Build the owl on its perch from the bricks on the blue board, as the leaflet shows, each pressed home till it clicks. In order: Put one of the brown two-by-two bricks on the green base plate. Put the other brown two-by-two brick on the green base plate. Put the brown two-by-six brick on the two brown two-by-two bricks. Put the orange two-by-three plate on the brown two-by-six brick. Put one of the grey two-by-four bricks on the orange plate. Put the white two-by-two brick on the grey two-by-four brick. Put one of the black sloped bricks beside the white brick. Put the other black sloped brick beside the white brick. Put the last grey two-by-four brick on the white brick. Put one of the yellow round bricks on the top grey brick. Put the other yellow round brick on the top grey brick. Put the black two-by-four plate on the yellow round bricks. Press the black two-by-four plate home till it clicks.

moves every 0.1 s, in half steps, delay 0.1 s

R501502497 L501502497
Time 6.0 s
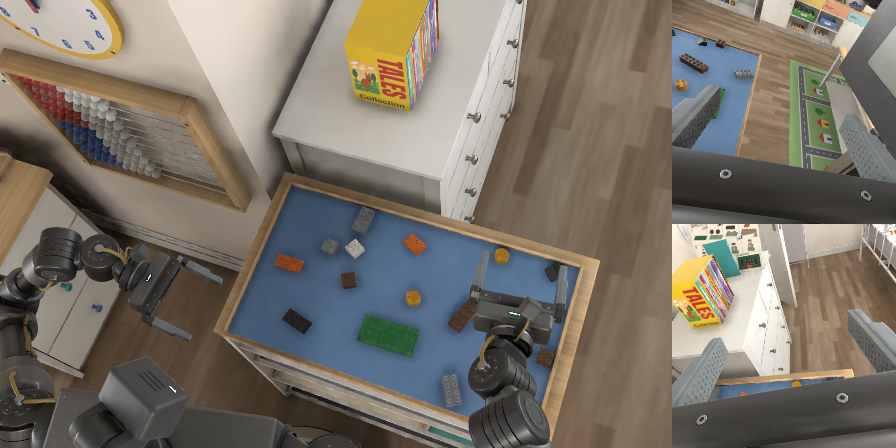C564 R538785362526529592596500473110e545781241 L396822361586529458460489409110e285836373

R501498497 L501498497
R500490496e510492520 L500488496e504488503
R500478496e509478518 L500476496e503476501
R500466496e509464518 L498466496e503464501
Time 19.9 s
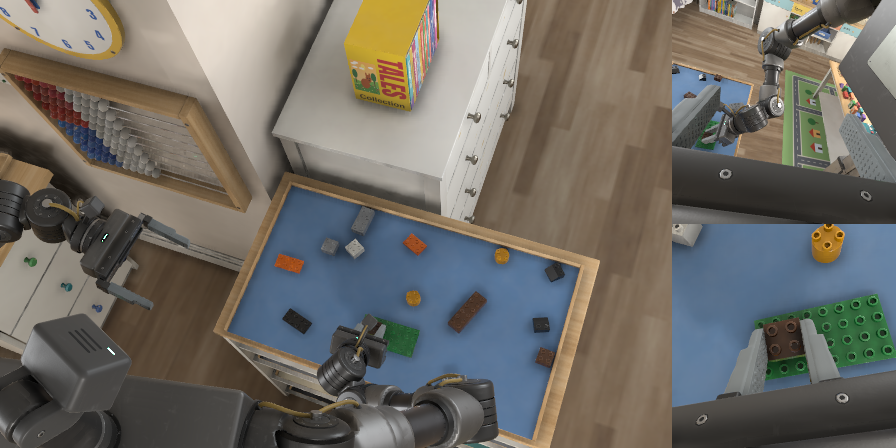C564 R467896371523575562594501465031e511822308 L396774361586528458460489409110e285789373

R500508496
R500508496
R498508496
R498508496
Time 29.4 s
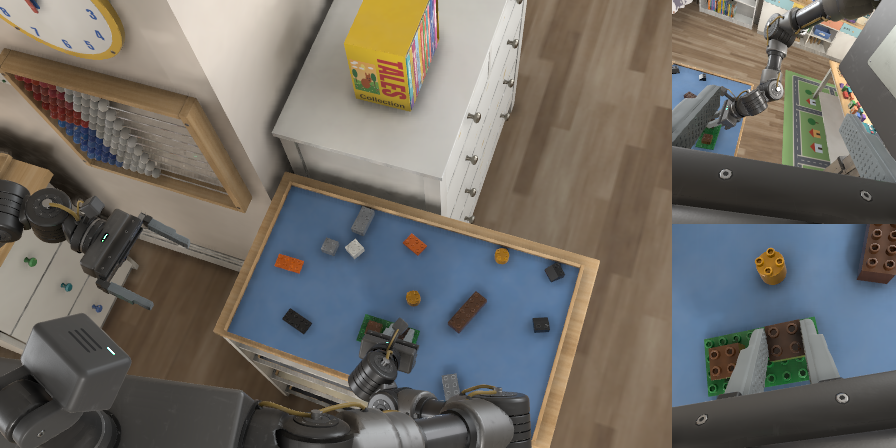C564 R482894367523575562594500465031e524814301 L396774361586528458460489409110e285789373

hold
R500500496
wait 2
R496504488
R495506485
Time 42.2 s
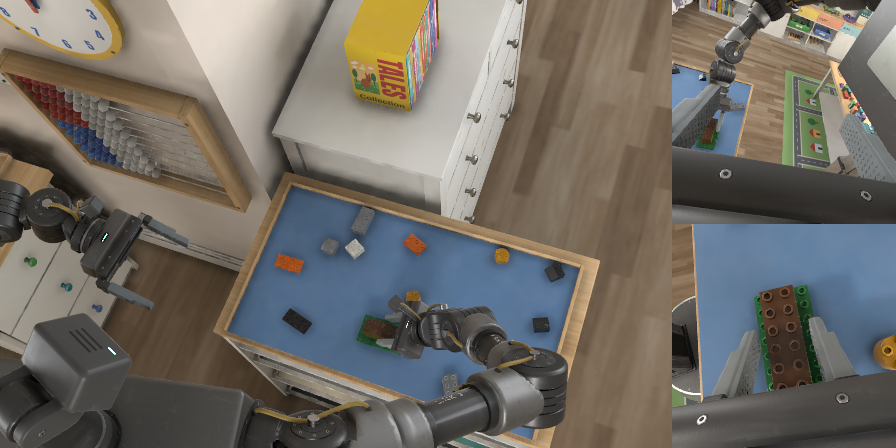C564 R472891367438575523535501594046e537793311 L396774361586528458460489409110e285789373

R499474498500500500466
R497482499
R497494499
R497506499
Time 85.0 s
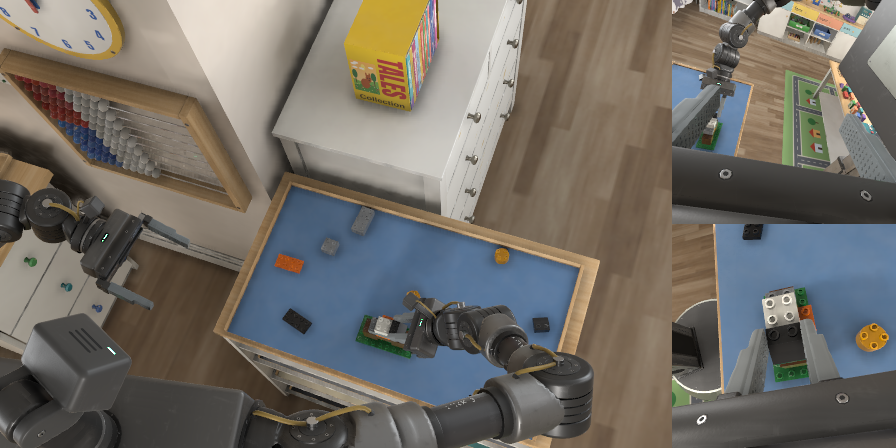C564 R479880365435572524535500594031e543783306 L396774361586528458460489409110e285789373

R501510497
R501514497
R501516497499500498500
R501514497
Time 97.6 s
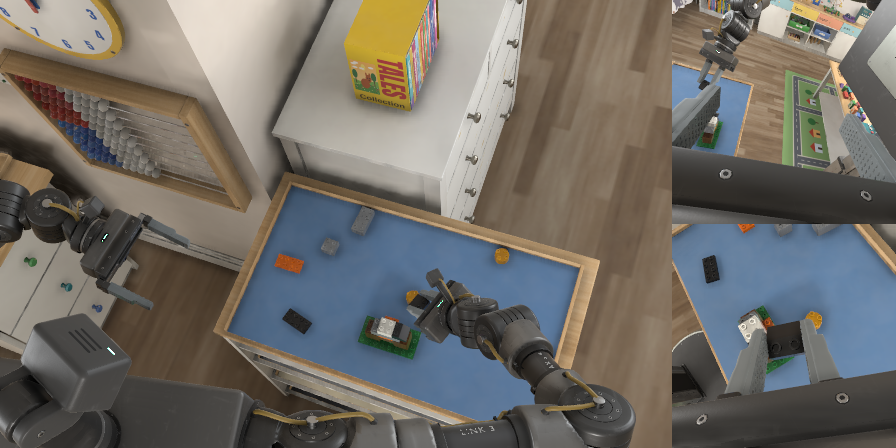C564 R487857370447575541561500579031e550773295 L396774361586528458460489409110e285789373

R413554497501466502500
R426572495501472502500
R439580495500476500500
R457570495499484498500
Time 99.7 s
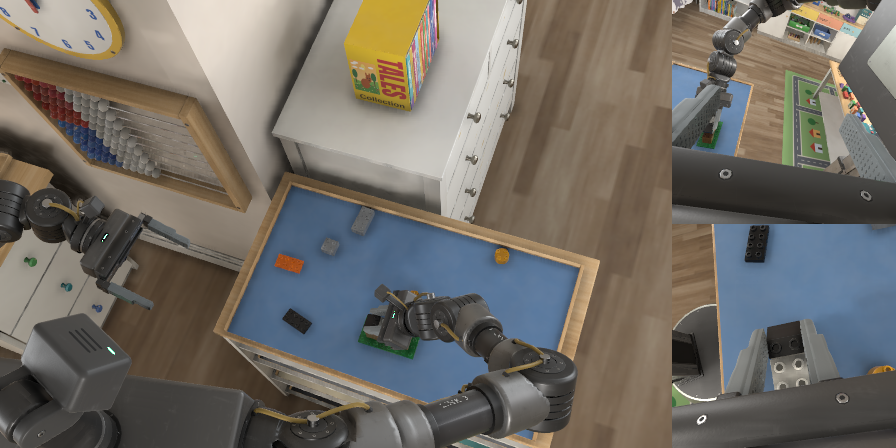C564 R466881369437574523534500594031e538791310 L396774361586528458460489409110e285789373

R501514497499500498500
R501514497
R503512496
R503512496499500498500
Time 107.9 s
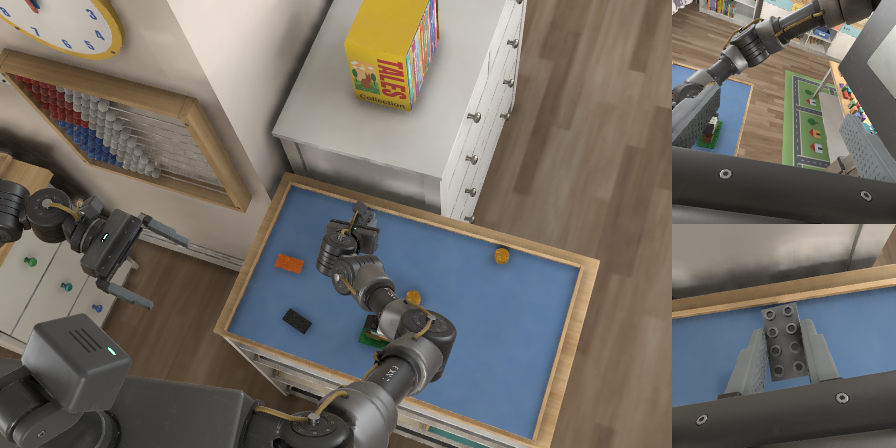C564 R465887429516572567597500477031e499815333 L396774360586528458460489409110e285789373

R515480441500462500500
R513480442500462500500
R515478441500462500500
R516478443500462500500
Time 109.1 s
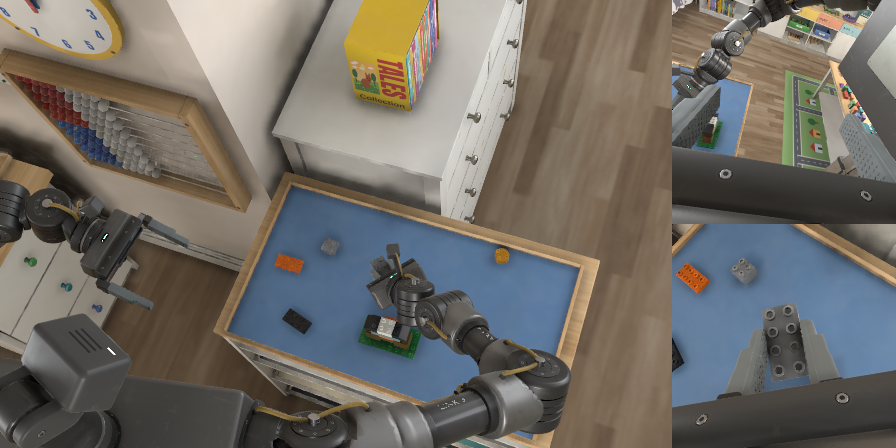C564 R474873394465573559586500552031e536795310 L396774361586528458460489409110e285789373

R519484439498462501500
R518488437498462501500
R515492436500462500500
R516498438500462500500
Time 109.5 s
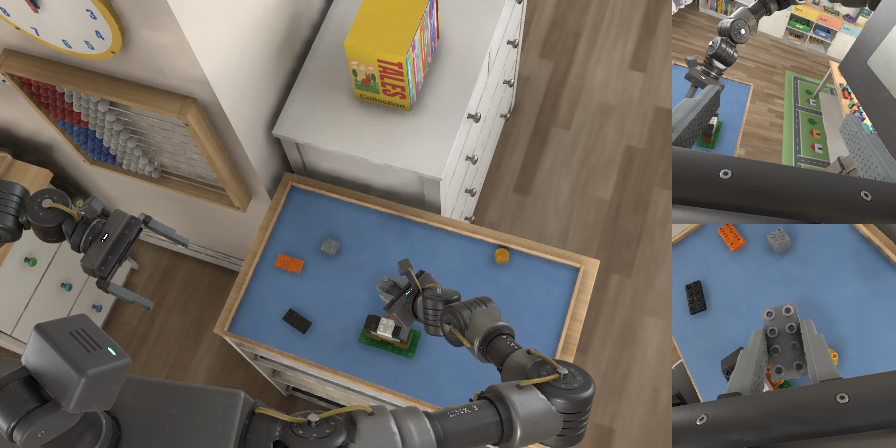C564 R478870380448572545566500575031e544785302 L396774361586528458460489409110e285789373

R517504440500462500500
R518514437498464501500
R517520440498466501500
R515518450500470500500
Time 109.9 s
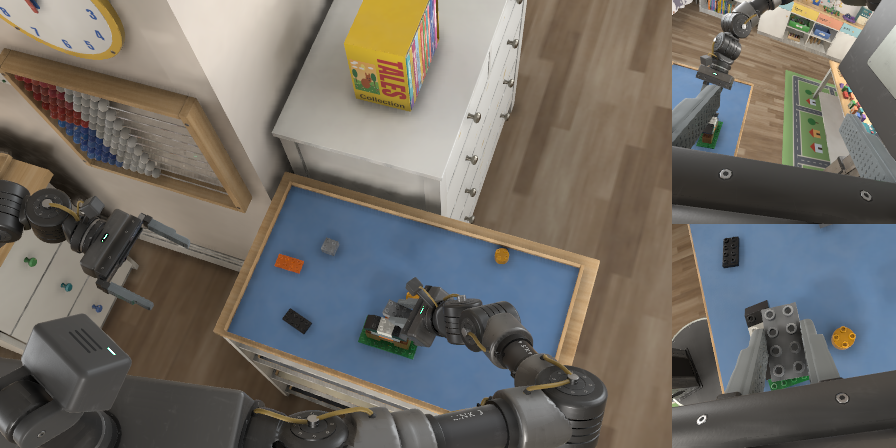C564 R482871369439572532547500588031e546781300 L396774361586528458460489409110e285789373

R512514462500478500500
R505508479500488500500
R502506490
hold
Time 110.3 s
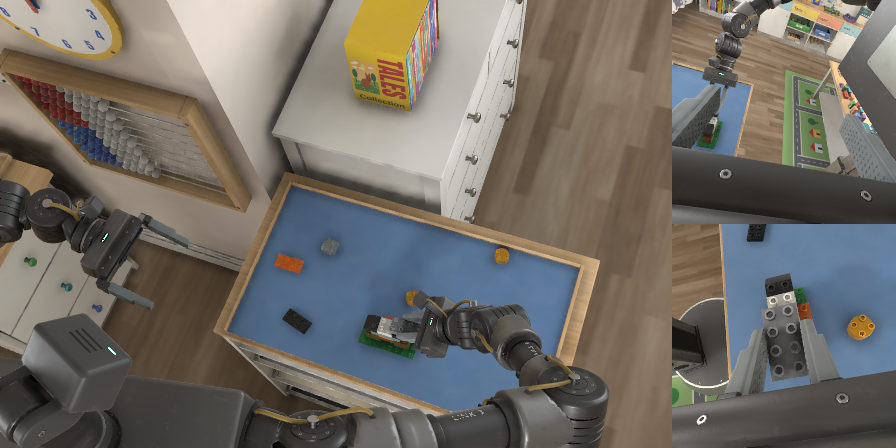C564 R484873363435572524534500594031e546780300 L396774361586528458460489409110e285789373

R499502498
hold
hold
hold
R499502498
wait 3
R486502503
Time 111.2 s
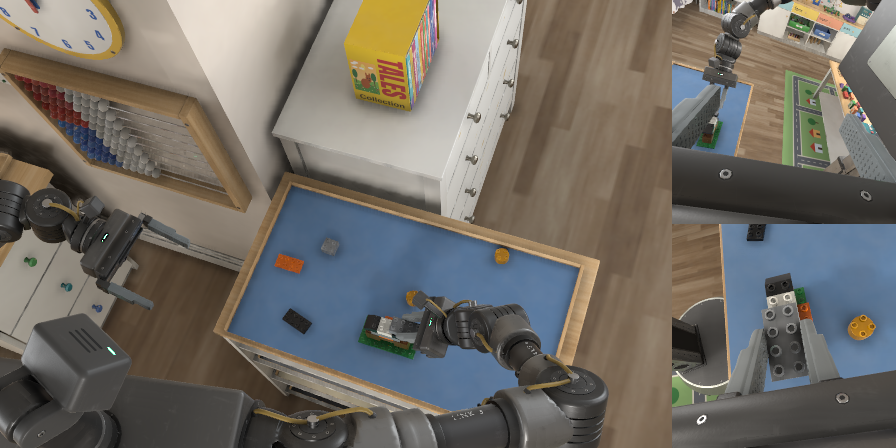C564 R484874363435572524535500594031e546781300 L396774361586528458460489409110e285789373

R472504507
R463504512
R463504512
R465504511
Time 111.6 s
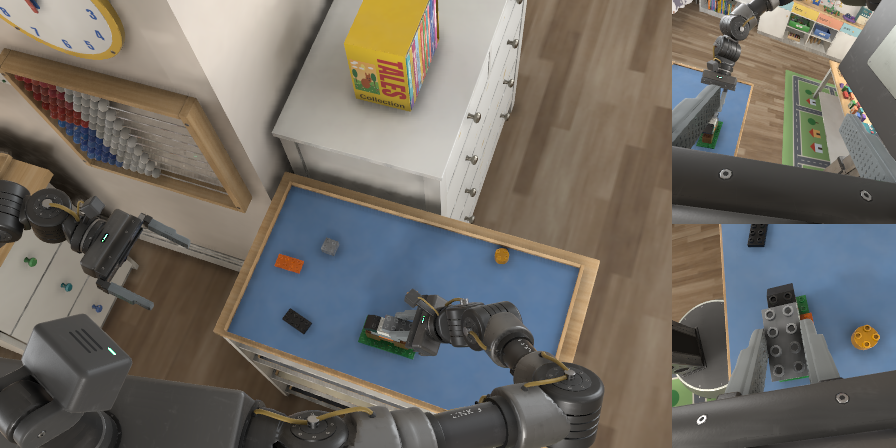C564 R479874365435572524535500594031e545783302 L396774361586528458460489409110e285789373

R470504508
R482506505
R494508501
R499510498
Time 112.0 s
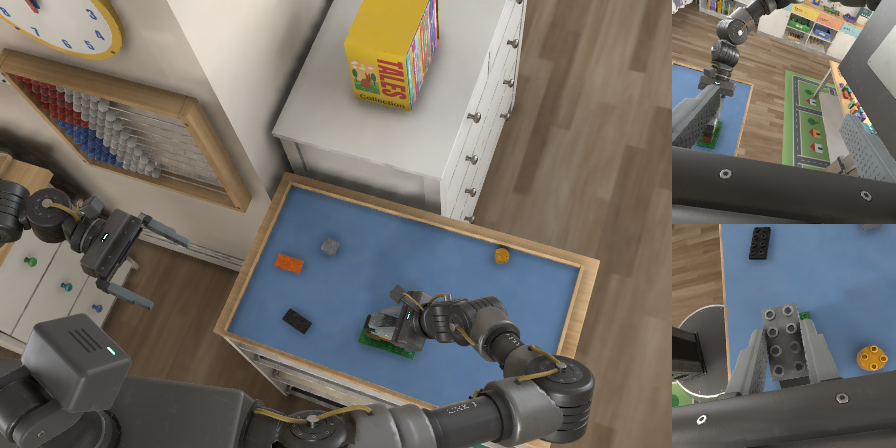C564 R473875367435572524535500594031e543785305 L396774361586528458460489409110e285789373

R501508497
R501508497
R501508497
R499512498
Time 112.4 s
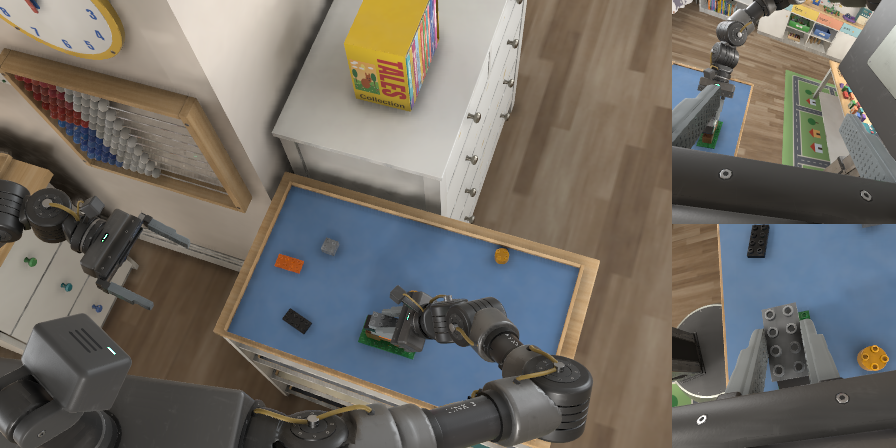C564 R473876367435572524535500594031e542786305 L396774361586528458460489409110e285789373

R499516498
R499522498499500498500
R498526496498500496500
hold
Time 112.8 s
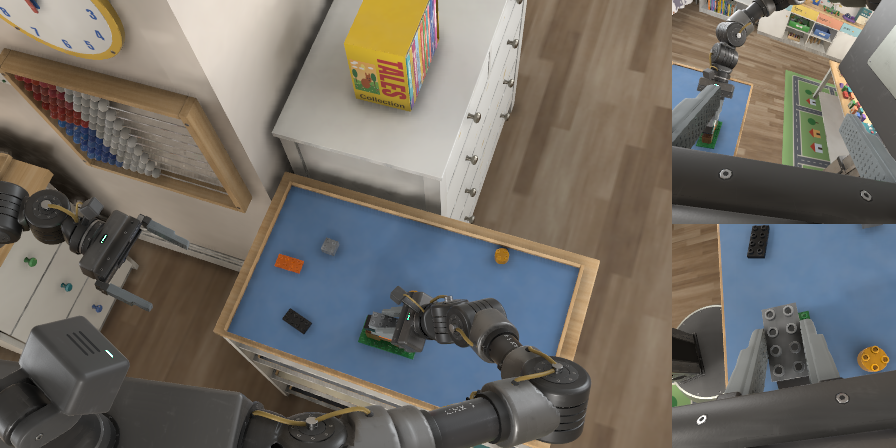C564 R473876367435572524535500594031e542786306 L395774360586528458460489409110e285789373

R500526496
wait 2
R500516496
R500506496499500498500
R500500496
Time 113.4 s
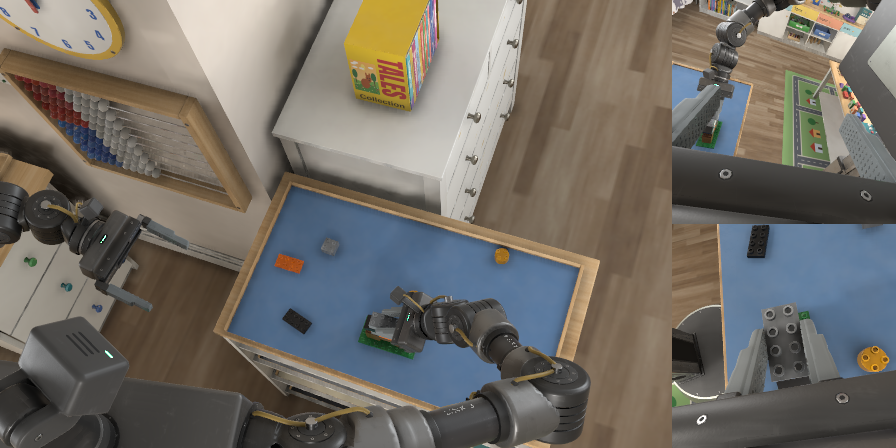C564 R473877367435572524534500594031e542787305 L395774360586528458460489409110e285789373

R500496496
R500498496
hold
R499506498
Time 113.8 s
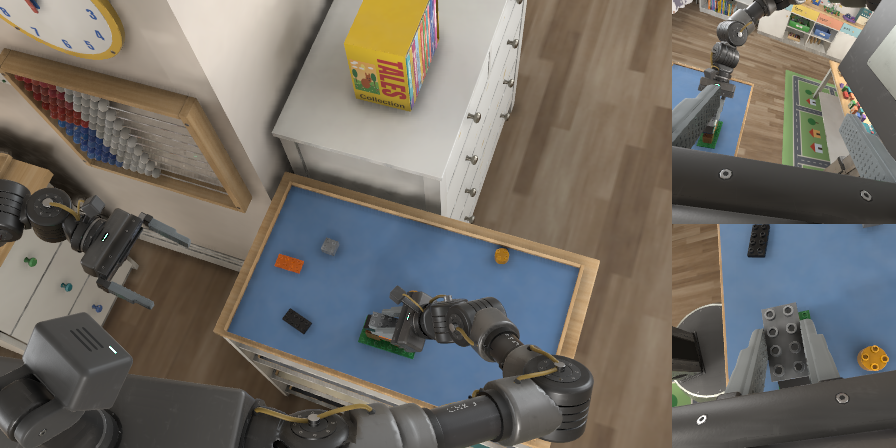C564 R473876367435573524534500594031e543786305 L396774361586528458460489409110e285789373

R500508500
R501512497
R501516497
R500520496499500498500
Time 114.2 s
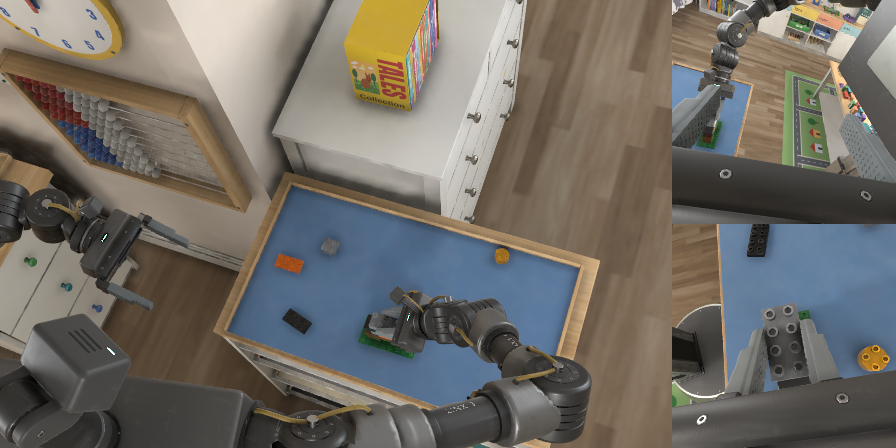C564 R473877367435572524534500594031e542786305 L396774361586528458460489409110e285789373

R500524496498500496500
hold
hold
hold
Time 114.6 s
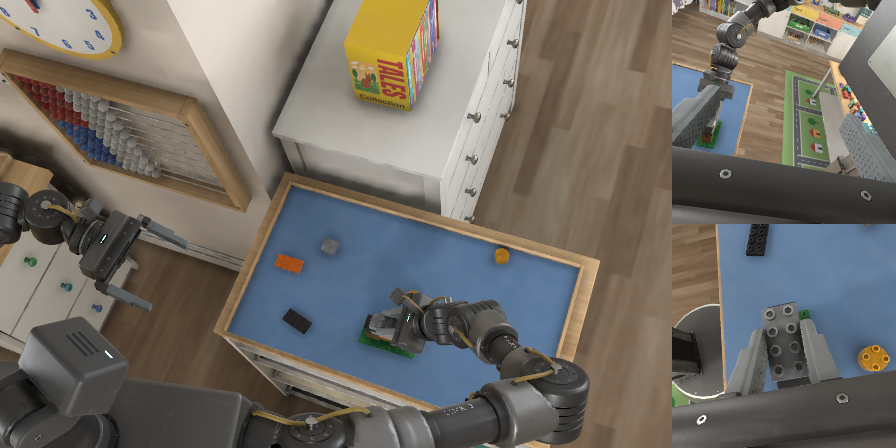C564 R473878367435572524534499594031e542787305 L395774360586528458460489409110e285789373

hold
R500510496
R500504496497500499515
R500502496498500501500
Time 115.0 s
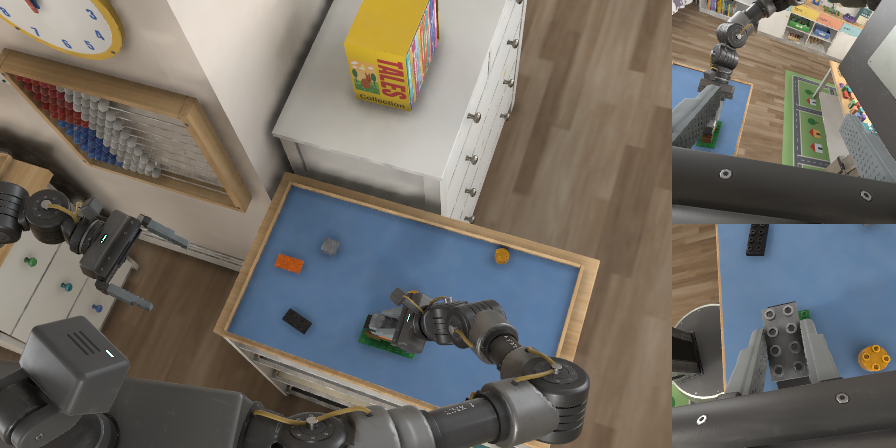C564 R473878367435572524534499594031e542787305 L395774360586528458460489409110e285789373

hold
hold
hold
hold
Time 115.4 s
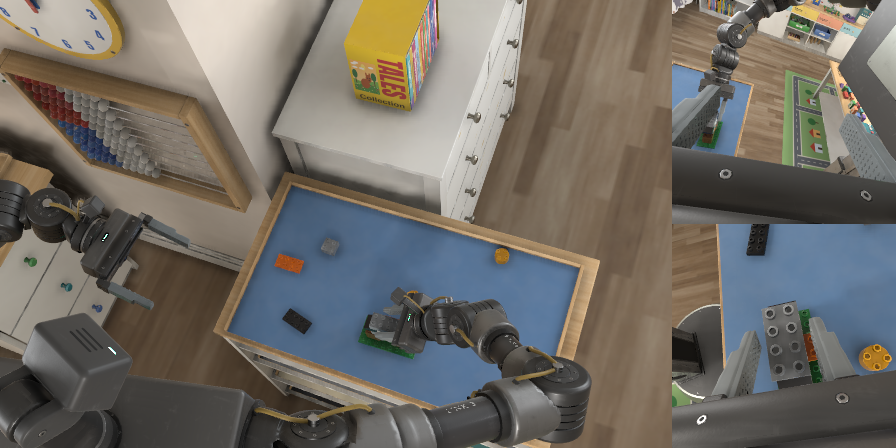C564 R473878367435572524534500594046e542787305 L396774361586528458460489409110e285789373

R499500498
R502488499
R501476497
R501472497
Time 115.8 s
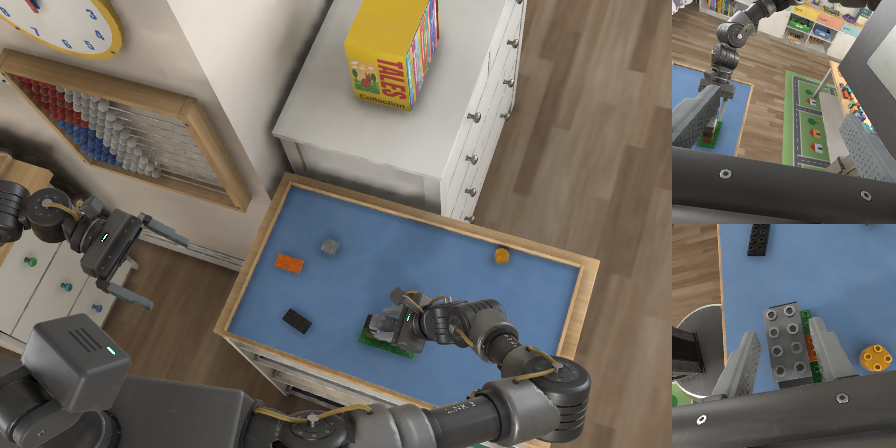C564 R473877367435572523534500594046e542786305 L396774361586528458460489409110e285789373

R499474498500500500466
R500484500
R498494501
R499506498
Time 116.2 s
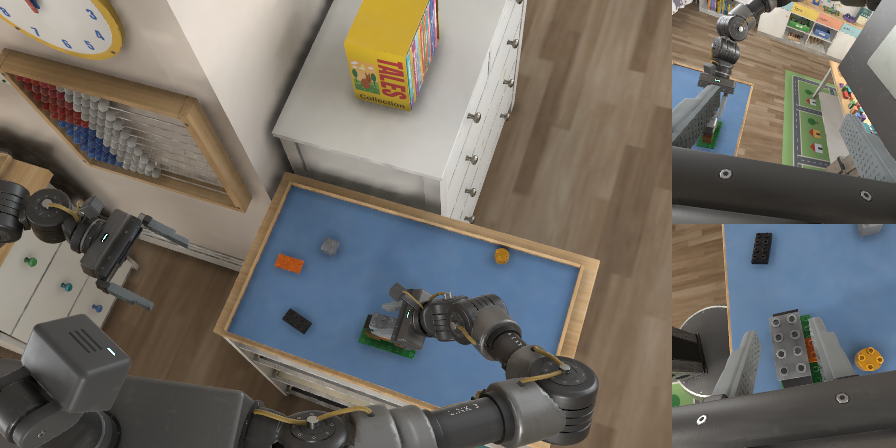C564 R473871367435572524534500594039e544783304 L396774360586528458460489409110e285789373

R499516498
R500524496
R500528496
R501530497
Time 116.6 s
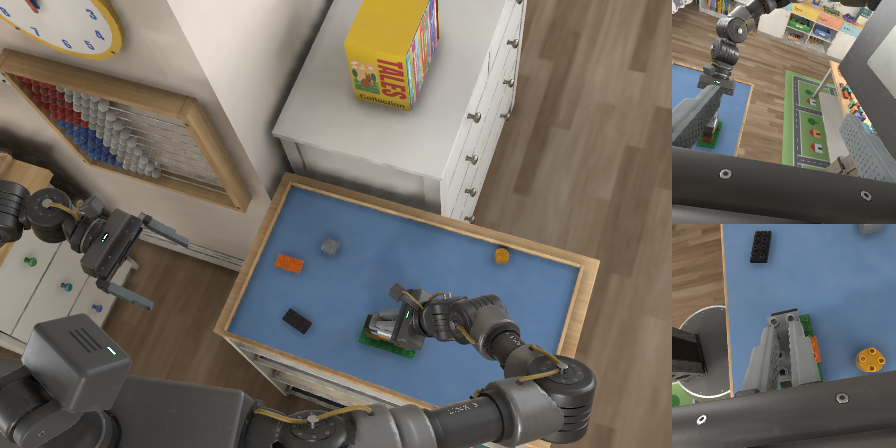C564 R473874367435572523534501594012e543785305 L396774361586528458460489409110e285789373

R498538496
R500540496
hold
hold
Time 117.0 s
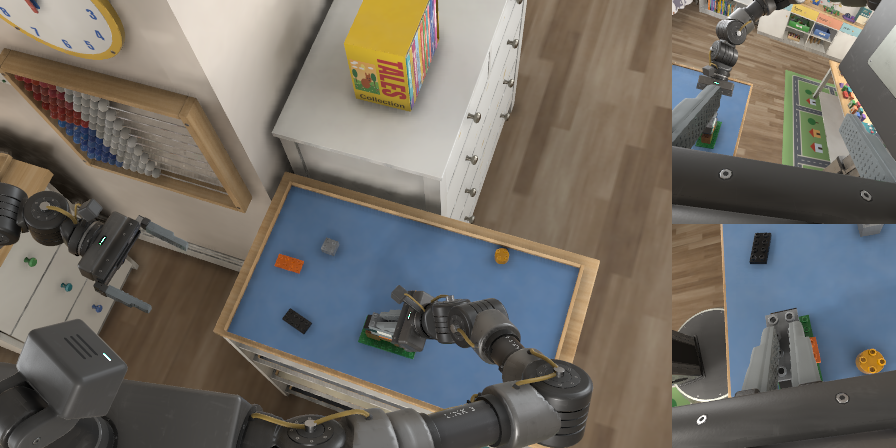C564 R473874367433570525534500594012e543786305 L395774359586528458460489409110e285789373

R500540496
R500534496
R500512496
R502486499496502493540
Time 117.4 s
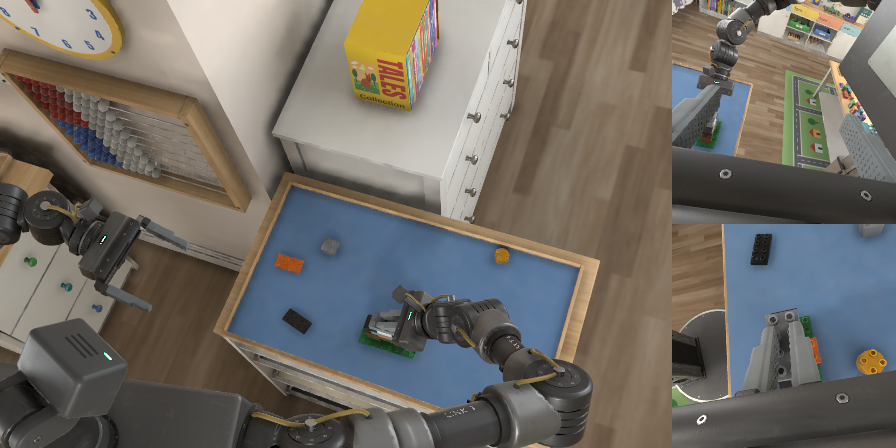C564 R473874367433570524534500594012e543785305 L395774360586528458460489409110e285789373

R510474515
R523470533500500496500
R537476551500502496500
R548486568500504496500
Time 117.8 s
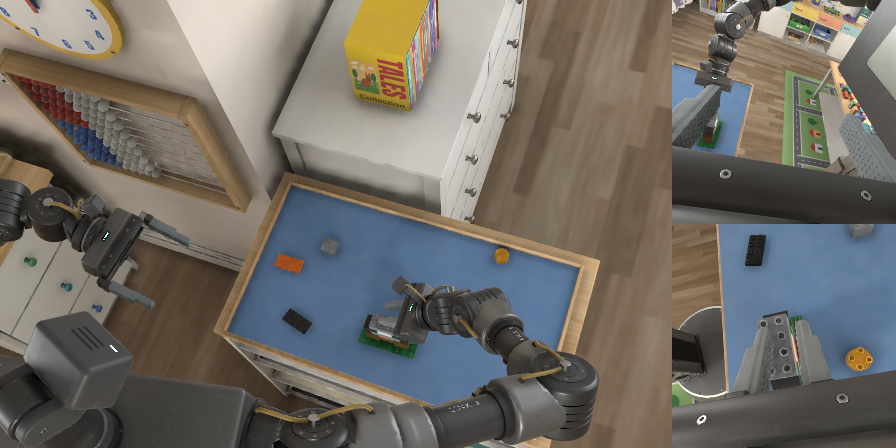C564 R476869372436573524535500594037e544782307 L396774361586528458460489409110e285789373

R548522568498502496500
R539562556498502496500
R528588538498502496500
R516594519
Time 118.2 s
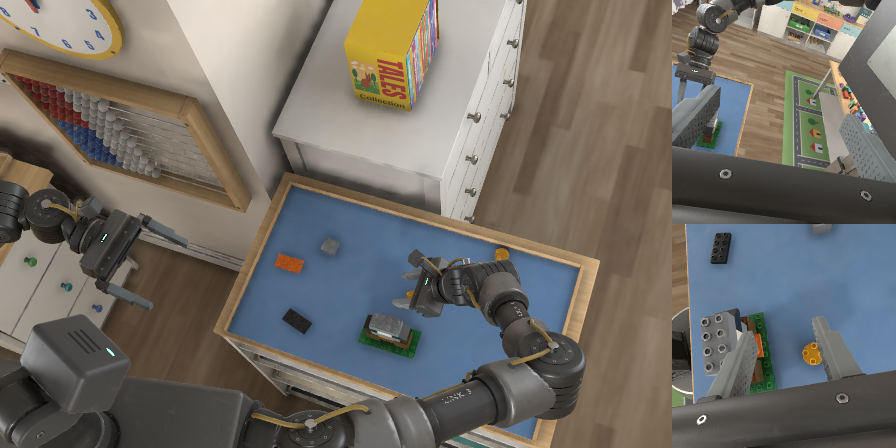C564 R485874384438574524537500593052e540784315 L396774361586528458460489409110e285789373

R508582507
R504560503
R503534501
hold
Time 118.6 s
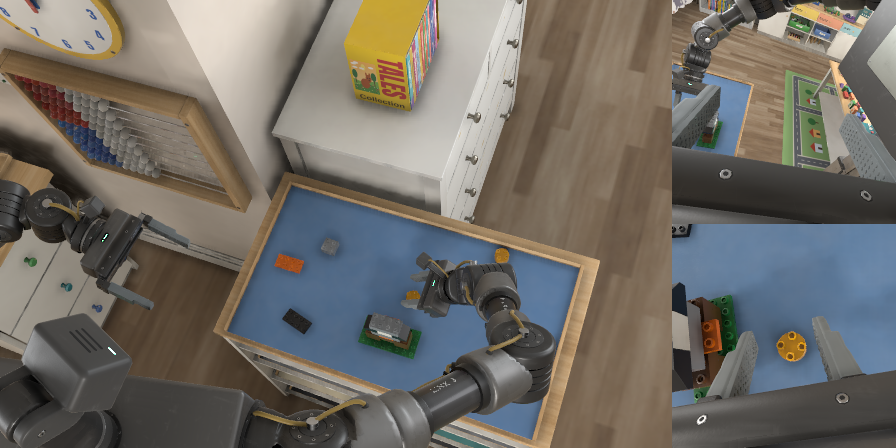C564 R487891388438575524537501593052e531794322 L396774360586529458460489409110e285789373

hold
hold
hold
hold
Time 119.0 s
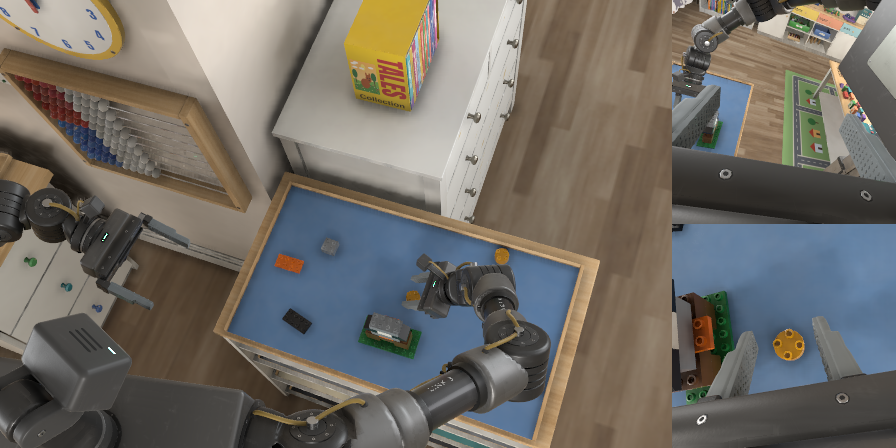C564 R487891388439575524537500593052e531794322 L396774361586528458460489409110e285789373

hold
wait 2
R500518496
R498534496
R498542496501500497500
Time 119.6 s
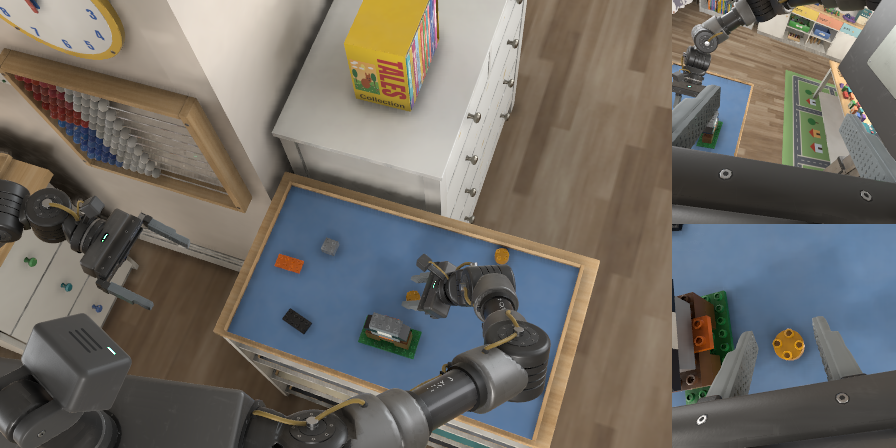C564 R487893388439575524537500593052e530795322 L396774361586528458460489409110e285789373

R499538498
R500524496
R498510496500500500500
hold
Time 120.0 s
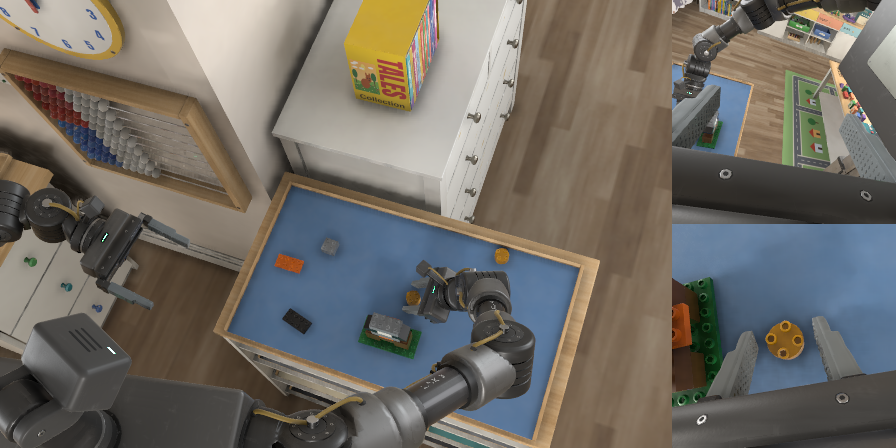C564 R487900388439576524537500593052e526799324 L396774361586528458460489409110e285789373

R500500496500500500460
R501500497500500500460
R499500498500500500460
R499500498500500500465
